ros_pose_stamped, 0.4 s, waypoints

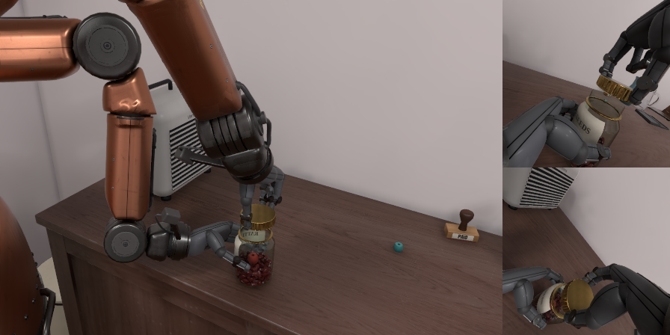R 532 -44 134, 0 -1 -100, 83 56 0, 49, tips 13 7 105, 21 69 105, 6 69 105, -8 36 47. L 529 -41 50, 60 -75 -27, -78 -62 0, 59, tips 14 -4 104, 17 -75 105, 3 -75 105, -11 -75 102. Camera 256 -577 527, 39 80 -46, 91 -42 4
right_pose: {position: {x: 0.5324, y: -0.0443, z: 0.1343}, orientation: {x: 0.466, y: 0.885, z: -0.004, w: 0.003}}
right_gripper: {position: 0.0491}
right_thumb: {thumb_x: 0.0133, thumb_y: 0.0074, thumb_z: 0.1049}
right_index: {index_x: 0.0207, index_y: 0.0687, index_z: 0.1053}
right_middle: {middle_x: 0.0059, middle_y: 0.0694, middle_z: 0.1054}
right_ring: {ring_x: -0.0082, ring_y: 0.0359, ring_z: 0.0472}
left_pose: {position: {x: 0.5290, y: -0.0409, z: 0.0499}, orientation: {x: 0.718, y: -0.345, z: 0.545, w: 0.262}}
left_gripper: {position: 0.0586}
left_thumb: {thumb_x: 0.0140, thumb_y: -0.0035, thumb_z: 0.1044}
left_index: {index_x: 0.0166, index_y: -0.0746, index_z: 0.1052}
left_middle: {middle_x: 0.0026, middle_y: -0.0747, middle_z: 0.1054}
left_ring: {ring_x: -0.0112, ring_y: -0.0750, ring_z: 0.1021}

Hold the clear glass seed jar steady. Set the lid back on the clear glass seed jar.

right_pose: {position: {x: 0.5346, y: -0.0390, z: 0.1276}, orientation: {x: 0.466, y: 0.883, z: -0.044, w: -0.018}}
right_gripper: {position: 0.0347}
right_thumb: {thumb_x: 0.0171, thumb_y: 0.0524, thumb_z: 0.0897}
right_index: {index_x: 0.0180, index_y: 0.0445, index_z: 0.0995}
right_middle: {middle_x: 0.0049, middle_y: 0.0448, middle_z: 0.0974}
right_ring: {ring_x: -0.0082, ring_y: 0.0351, ring_z: 0.0470}
left_pose: {position: {x: 0.5289, y: -0.0412, z: 0.0491}, orientation: {x: 0.716, y: -0.345, z: 0.544, w: 0.268}}
left_gripper: {position: 0.0443}
left_thumb: {thumb_x: 0.0170, thumb_y: -0.0547, thumb_z: 0.0874}
left_index: {index_x: 0.0166, index_y: -0.0428, index_z: 0.0992}
left_middle: {middle_x: 0.0034, middle_y: -0.0561, middle_z: 0.1023}
left_ring: {ring_x: -0.0107, ring_y: -0.0689, ring_z: 0.1020}
